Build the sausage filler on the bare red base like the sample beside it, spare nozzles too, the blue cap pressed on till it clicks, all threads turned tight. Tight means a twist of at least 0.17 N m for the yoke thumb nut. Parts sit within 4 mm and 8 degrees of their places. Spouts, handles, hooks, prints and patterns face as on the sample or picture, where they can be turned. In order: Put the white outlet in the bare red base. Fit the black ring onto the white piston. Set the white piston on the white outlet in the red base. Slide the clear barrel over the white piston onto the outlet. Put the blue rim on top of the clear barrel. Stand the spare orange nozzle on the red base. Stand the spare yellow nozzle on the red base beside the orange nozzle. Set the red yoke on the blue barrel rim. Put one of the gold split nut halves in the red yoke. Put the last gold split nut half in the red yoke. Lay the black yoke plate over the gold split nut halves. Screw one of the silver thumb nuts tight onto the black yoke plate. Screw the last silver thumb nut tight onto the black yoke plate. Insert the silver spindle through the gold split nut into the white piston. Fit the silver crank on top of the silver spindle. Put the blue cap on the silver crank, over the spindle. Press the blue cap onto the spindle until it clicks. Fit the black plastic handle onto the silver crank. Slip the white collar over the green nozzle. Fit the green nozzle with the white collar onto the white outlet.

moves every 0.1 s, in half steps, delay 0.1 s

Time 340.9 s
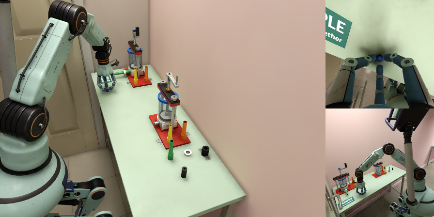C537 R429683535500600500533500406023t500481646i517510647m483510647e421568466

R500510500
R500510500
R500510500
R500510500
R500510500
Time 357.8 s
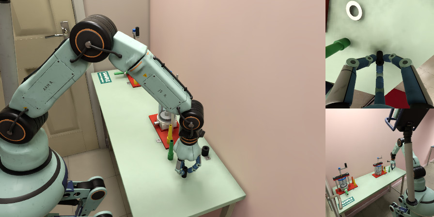C537 R524678390500600500534500406016t500484647i515508648m487507647e458560400

Rt500508496i489494494m512493494
Rt500509495i487492492m513492492
Rm512493493
Rt500508496i488493493
Rm512495494
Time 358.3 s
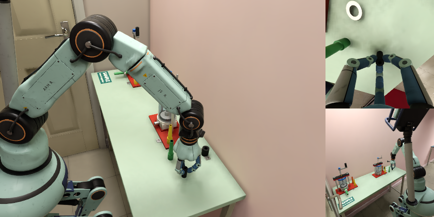C537 R524678390500600500534500406013t500485647i514508647m488506646e458560400

hold
hold
R500494500
R500484500
R500464500
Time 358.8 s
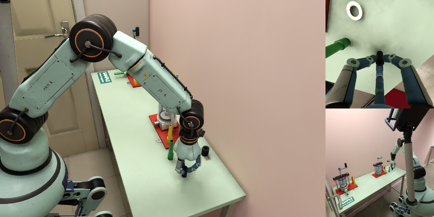C537 R524677390500600500534500406013t500485646i514508647m488506646e457559400

R500442500502498500500
R500418500502494500500
R500400500502492500500
R500394502502492500500t500509496i487493493m512494493
R499392506502492500500t500510495i485492492m514493492
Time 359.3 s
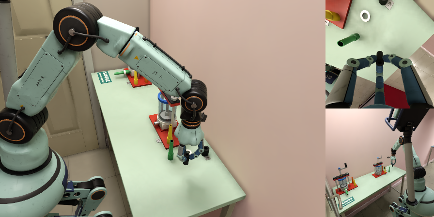C537 R524654390500600501539501408013t500485646i514508647m488506646e447551400

R497394520504492501500t500511494i484491491m516493491
R495396536504492501500t500512494i483491490m516492491
R492406555504492501500
R490420567502492500500m516492490
R491426576502492500500
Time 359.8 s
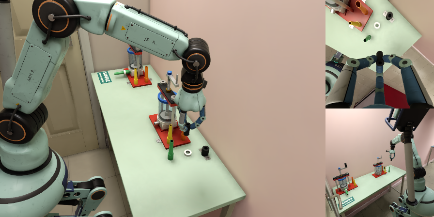C537 R522628402500600504546503411013t500485646i514508647m489506646e437545403

R490428581504492501500
R488428583504492501500
R488428581504492501500
R488430581504492501500
R488428581504492501500
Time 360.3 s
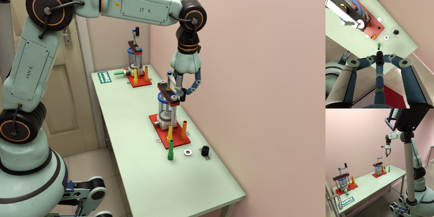C537 R519608424500600506552505415013t500485646i514508647m489506646e433543408

R488430581504494501500
R489438577504494501500
R491468561504494503500
R494500542504492503500
R499514520i483490490m516493491
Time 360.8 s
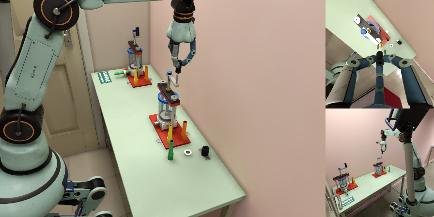C537 R517596442499600509558508419013t500485646i514508647m489506646e434544412

R499514506
R500510500
hold
hold
hold
R500500500498500498500
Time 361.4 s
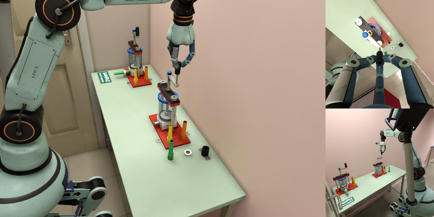C537 R517598443498600509558508419013t500485646i514508647m489506646e434544412

R500500502497500495500
R500502502497500495500
R500506502
R500508500
R500510500
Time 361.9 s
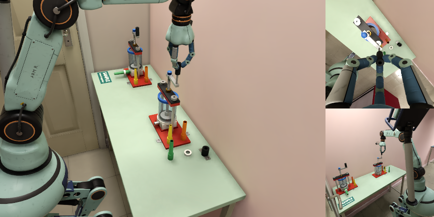C537 R517600443501600507558505419013t500485646i514508647m489506646e433543412

R500510502
R500510502
R500510500
R500510500
R500510502t500511495m517494491
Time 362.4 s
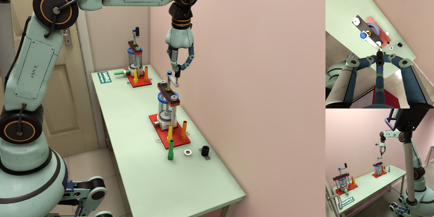C537 R517602443501600507558505419013t500485646i514508647m489506646e433543412

R500510502
R500510500
R500510500
R500510500t500507497i487494493m511496495
R500510502
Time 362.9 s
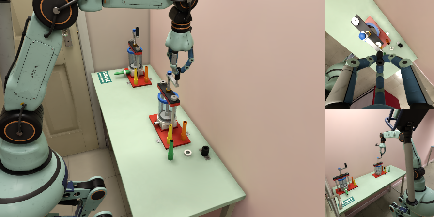C537 R517605444501600507558505419013t500485646i514508647m489507646e433543412

R500510502m512496494
R500510500
R500510500
R500510500
R500510502
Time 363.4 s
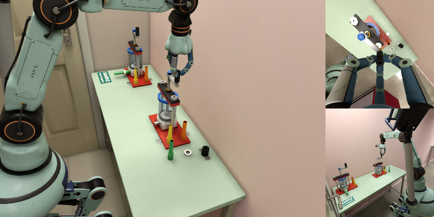C537 R517608444501600507558505419013t500485646i514508647m489507646e433543412

R500510502
R500510500
R500510500
R500508500
R500504500
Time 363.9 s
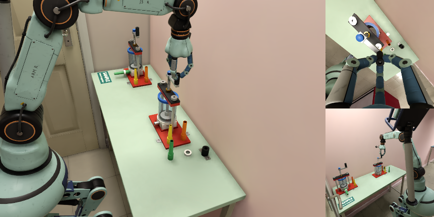C537 R517610444501600507558505419013t500485646i514508647m489507646e433543412

Rt500508496i485493492m513495493
R500500500t500509495i483491490m515494492
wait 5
Rt500506497i489494494m510496495
Rt500501500i497499499m502499499
Rt500498500i501501500m499501500
Rt500496500i503502500m497502500
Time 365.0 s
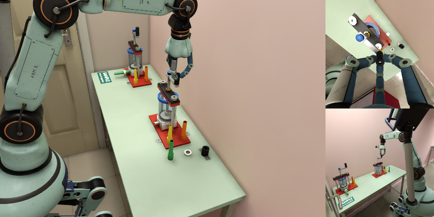C537 R516610444501600507558505419015t500484646i515508647m488507646e433543412

Ri503502500m497502500
Rt500497500
Rt500499500m496502500
Rt500499500
hold
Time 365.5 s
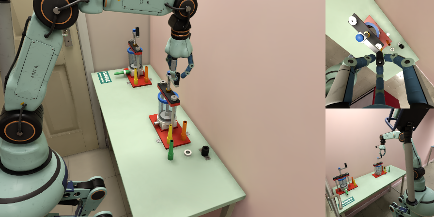C537 R516610444501600507558505419024t500480646i518511647m483510646e433543412

Rt500499501
hold
Rm499500500
hold
R500498500
R500490500
R500474498t500494500i505503500m495503500
R503450492498496500500
R513442478498494500500
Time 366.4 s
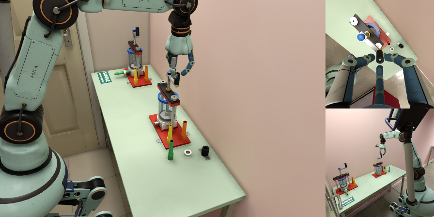C537 R517604443501600507559505420032t500475647i521512647m479512646e433543412

R530480448498492500500
R543526423498492500500
R548550418498492502500
R546564422496494501500
R537578437496494499500
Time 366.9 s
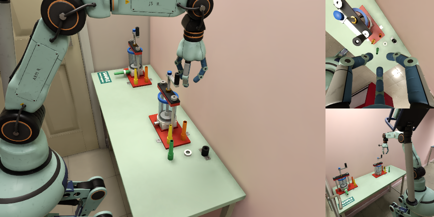C537 R527610425500600505565504424037t500474647i523513647m477513646e441548409

R525588453496492499500
R516602470498492500500
R508606487498492498500
R503610496496492497500
R500608502496492499500
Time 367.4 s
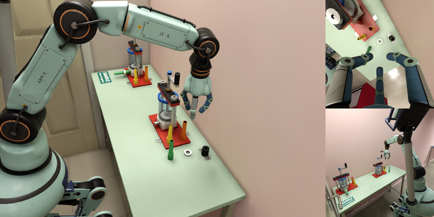C537 R531637418500600503570502429037t500474647i523513647m477513646e448552408

R500610502498494500500
R500610500498494500500
R498610500498492500500
R498608500498492500500
R500602500498494498500
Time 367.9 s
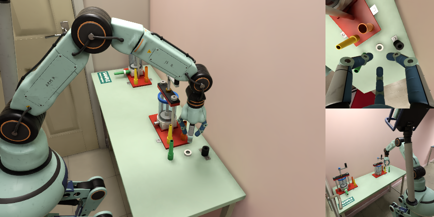C537 R531667418499600501575501434037t500474647i523513647m477513646e457560410

R500586500498496498500
R500556502
R500528500
R500508500
R500502500
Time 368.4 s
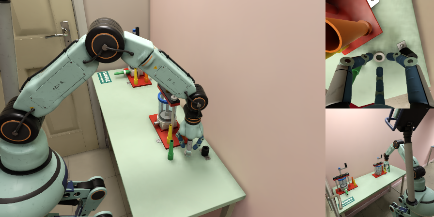C537 R531681418500600500576500435037t500474647i523513647m477513646e462565411

hold
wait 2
R500502500500498500500
R498504500
R498506500
R500508500
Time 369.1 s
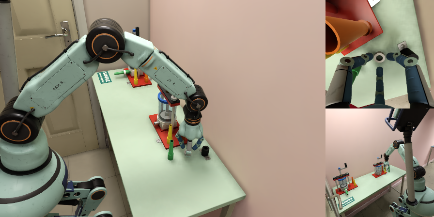C537 R531682418500600500577500436037t500474647i523513647m477513646e462566411

R500510500
R500510500
R500510500
R500510500
R500510500
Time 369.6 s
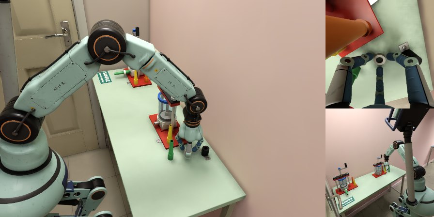C537 R531684418500600500577500436037t500474647i523513647m477513646e463567411

R500512500
R500512500
R500500500
hold
hold
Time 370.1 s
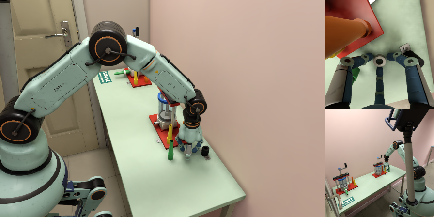C537 R531685418500600500577500436037t500474647i523514647m477513646e463568411

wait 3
Rt500502500i499499500m501500500
Rt500505500i495497500m509495500
Rt500505500
Rt500505500i495497500m504497500
R500500500t500505500i495497500m501499500
Rt500504498i495497498m504497498
Rt500508496i490494494m512493494
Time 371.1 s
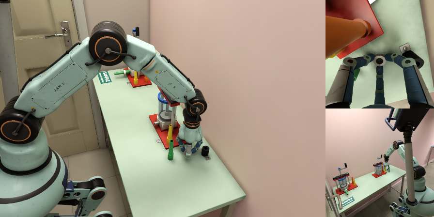C537 R531685418500600500577500436026t500479647i519511648m483510647e463567411

Rt500509495i488492493m514492493
Ri489493494m512493494
hold
hold
R500492500
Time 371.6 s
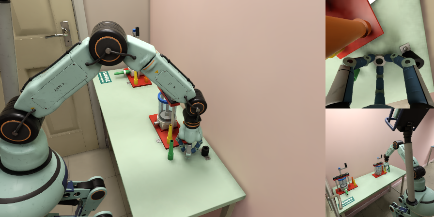C537 R531685418500600500577500436024t500479646i518510646m484510646e463568411

R500480500
R500454500
R500430500
R498410500
R492400497500500502500
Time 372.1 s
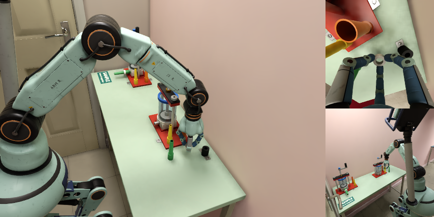C537 R531671418501600500577500436024t500479646i518510646m484510646e458561410

R467406487t500510496m511492494
R442428480502500502500t500511496i487492494m513491493
R429460476t500512495i485492493m514490492
R429492474t500513494i485491492m515490491
R450508481
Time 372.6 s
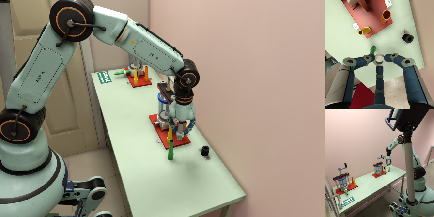C537 R516655413500600501577501436023t500479646i517510646m484509646e442548407

R473512490
R490510497
hold
hold
hold
hold
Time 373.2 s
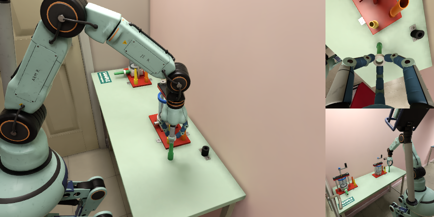C537 R513657411499600501577501436023t500479646i517510646m485509646e440547407

R500502502
R500504502502500502500
R500506502
R500508500
R500510500
R500510500
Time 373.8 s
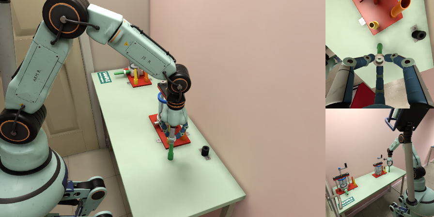C537 R513659412498600502577502436023t500479646i517510646m485509646e442548407

R500510500
R500512500
R500512500
R500510500m514489491
R500510500
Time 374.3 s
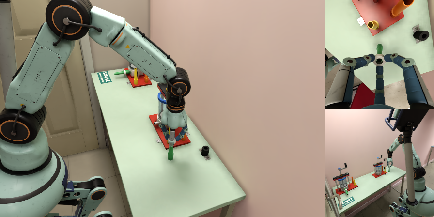C537 R513662412498600502577502436023t500479646i517510646m485509646e443548407

R500510500
R500512500
R500512500
R500510500
R500510500
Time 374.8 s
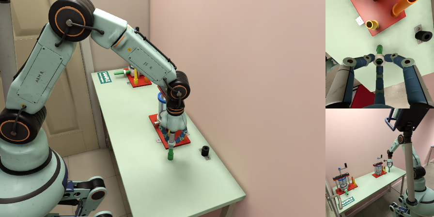C537 R513665412498600502577502436023t500479646i517510646m484509646e445549407

R500512500
R500512500
R500510500
R500510500
R500512500i486490492m514489492
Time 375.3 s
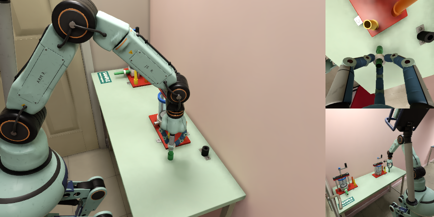C537 R513668412498600502577502436023t500479646i517510646m484509646e446551407

R500512500
R500512500
R500510500
R500510500
R500512500
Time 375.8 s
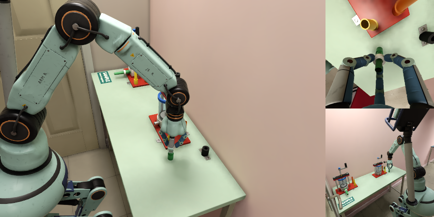C537 R513671412498600502577502436023t500479646i517510646m484509646e448552407

R500512500
R500510500
R500510500
R500510500
R500512500
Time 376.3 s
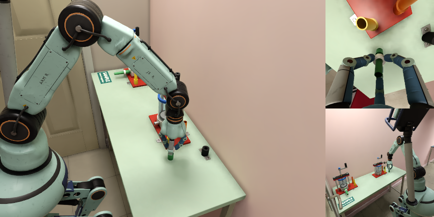C537 R513674412498600502577502436023t500479646i517510646m484509646e449553408

R500512500
R500512500
R500510500
R500510500
R500510500
